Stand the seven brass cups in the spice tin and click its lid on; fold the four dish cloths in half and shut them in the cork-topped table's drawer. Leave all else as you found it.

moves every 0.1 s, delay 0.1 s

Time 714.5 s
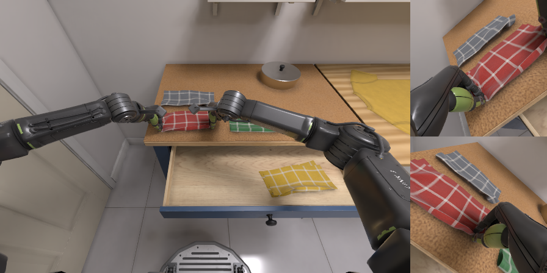C550 R506626368491600502484497599000t513541626i516556627m507544574r490540566l479539559e583580307 L454627364509600501488502401000t514457625i516446626m507457575r490460566l479461560e389567289 E500550

Rt503518494i503483494r500500497l501500497 Lt501496498i501505498r500500499
Rm500500497 Lt501492497i501510497m500500498r500500498l500500498
Rm500500497r500500497l501501497 Lt502487495i502514495m500500497r500500497l501500497
Ri501483494m500500497r500500497 Lm500500497r500500497
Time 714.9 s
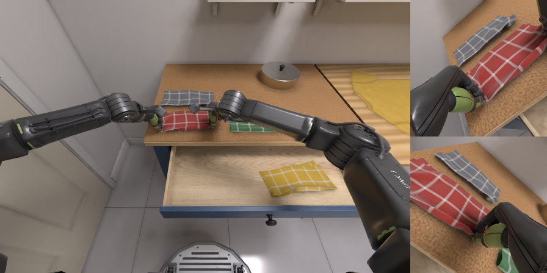C550 R506626368491600502484497599000t515541626i518556627m507544571r490540563l479539556e583580307 L454627364509600501488502401000t514457625i516447626m507457573r490460564l479461558e389567289 E500550

Rm500500497l500500498 Lm500500497r500500497l501499497
Rm500500497r500500497l500500498 Lm500500497r500500497
Rm500500497l500500498 Lm500500497r500500497l500500498
Rm500500497r500501497l500501498 Lm500500497r500500497l500500498
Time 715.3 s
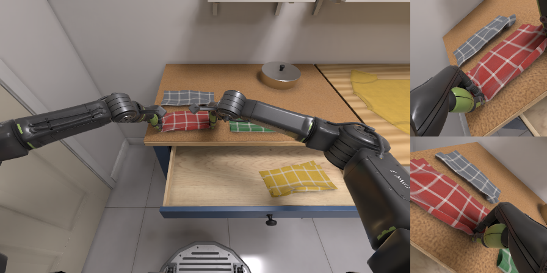C550 R506626368491600502484497599000t514541626i517555627m507544567r491540559l479540553e583580307 L454627364509600501488502401000t514457625i516448626m507456569r490460561l479460555e389567289 E500550

Rm500500497l500501498 Lm500500497l500500498
Rm500500497r499501498 Lm500500497r500499497l500499498
R502501499m500501498l500501499 L500500499m500500497l500499498
R502499499r499501499 L500498499m500500497
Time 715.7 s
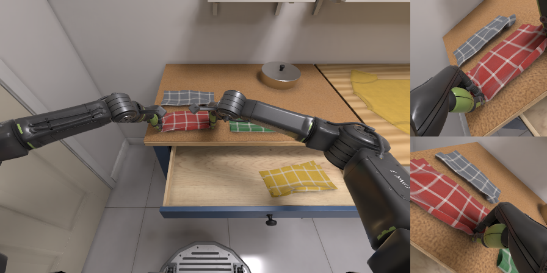C550 R506626368491600502484497599000t514541626i517555627m507544563r490541557l479541552e583580307 L454627364509600501488502401000t514457625i516448626m507456566r491459558l479460553e389567289 E500550

R502498499 L500497499m500499498r499499499l500499499
R502496499r500502499 L500495499m500499498r499499499
R502494500 L501493499m500499499r499499499l500499499
R501492500 L501492500r500499499
